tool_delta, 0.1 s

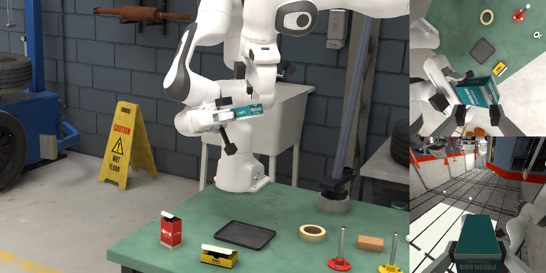R 107 347 1428, 56 -32 -76, 80 0 59, 46. L 134 282 1395, -2 98 21, 22 21 -95, 32. Camera 1525, 1 28 96, 100 -3 0

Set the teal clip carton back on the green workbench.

R500500500500500500490 L496492501488513535509
